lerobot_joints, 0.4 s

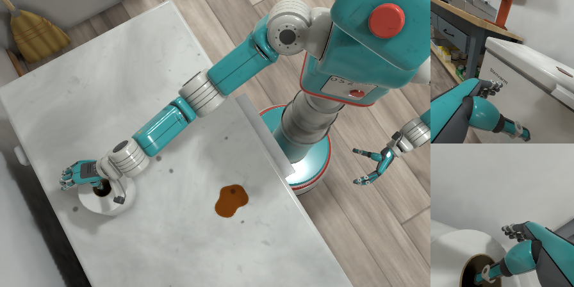R joints 42 37 11 57 -14 -56 56, 409 -496 951, 30 -26 -92, 25 -90 34, 63, tips 10 -8 81, 14 69 82, 3 70 83, -8 70 80, -19 69 67. L joints -35 46 -24 105 13 20 91, 182 107 817, 20 -93 -31, -96 -25 14, 63, tips 10 8 81, 14 -69 82, 3 -70 83, -8 -70 80, -19 -69 68. Torso joints 392. Camera 448 -182 1865, -22 -6 -97, -25 97 -1
{"right_j1.pos": 42.1, "right_j2.pos": 37.3, "right_j3.pos": 10.7, "right_j4.pos": 56.7, "right_j5.pos": -14.2, "right_j6.pos": -56.0, "right_j7.pos": 55.7, "right_grip.pos": 100, "right_thumb_x.pos": 9.9, "right_thumb_y.pos": -7.7, "right_thumb_z.pos": 81.3, "right_index_x.pos": 13.8, "right_index_y.pos": 69.2, "right_index_z.pos": 82.2, "right_middle_x.pos": 2.6, "right_middle_y.pos": 69.9, "right_middle_z.pos": 82.7, "right_ring_x.pos": -8.2, "right_ring_y.pos": 70.4, "right_ring_z.pos": 80.2, "right_little_x.pos": -18.6, "right_little_y.pos": 68.9, "right_little_z.pos": 67.5, "left_j1.pos": -34.7, "left_j2.pos": 45.7, "left_j3.pos": -23.9, "left_j4.pos": 105.4, "left_j5.pos": 12.6, "left_j6.pos": 19.6, "left_j7.pos": 91.0, "left_grip.pos": 100, "left_thumb_x.pos": 9.9, "left_thumb_y.pos": 7.6, "left_thumb_z.pos": 81.4, "left_index_x.pos": 13.9, "left_index_y.pos": -69.4, "left_index_z.pos": 82.1, "left_middle_x.pos": 2.6, "left_middle_y.pos": -69.7, "left_middle_z.pos": 82.7, "left_ring_x.pos": -8.3, "left_ring_y.pos": -70.2, "left_ring_z.pos": 80.2, "left_little_x.pos": -18.6, "left_little_y.pos": -68.6, "left_little_z.pos": 67.6, "t1.pos": 391.6}

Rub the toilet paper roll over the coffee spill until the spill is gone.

{"right_j1.pos": 42.8, "right_j2.pos": 36.1, "right_j3.pos": 9.8, "right_j4.pos": 50.0, "right_j5.pos": -17.1, "right_j6.pos": -50.2, "right_j7.pos": 59.3, "right_grip.pos": 100, "right_thumb_x.pos": 9.8, "right_thumb_y.pos": -7.6, "right_thumb_z.pos": 81.3, "right_index_x.pos": 13.7, "right_index_y.pos": 69.2, "right_index_z.pos": 82.4, "right_middle_x.pos": 2.6, "right_middle_y.pos": 69.8, "right_middle_z.pos": 82.7, "right_ring_x.pos": -8.3, "right_ring_y.pos": 70.0, "right_ring_z.pos": 80.3, "right_little_x.pos": -18.6, "right_little_y.pos": 68.6, "right_little_z.pos": 67.6, "left_j1.pos": -34.7, "left_j2.pos": 45.7, "left_j3.pos": -23.9, "left_j4.pos": 105.4, "left_j5.pos": 12.6, "left_j6.pos": 19.6, "left_j7.pos": 90.9, "left_grip.pos": 100, "left_thumb_x.pos": 9.9, "left_thumb_y.pos": 7.6, "left_thumb_z.pos": 81.4, "left_index_x.pos": 13.9, "left_index_y.pos": -69.4, "left_index_z.pos": 82.1, "left_middle_x.pos": 2.6, "left_middle_y.pos": -69.7, "left_middle_z.pos": 82.7, "left_ring_x.pos": -8.3, "left_ring_y.pos": -70.2, "left_ring_z.pos": 80.2, "left_little_x.pos": -18.6, "left_little_y.pos": -68.6, "left_little_z.pos": 67.6, "t1.pos": 391.6}
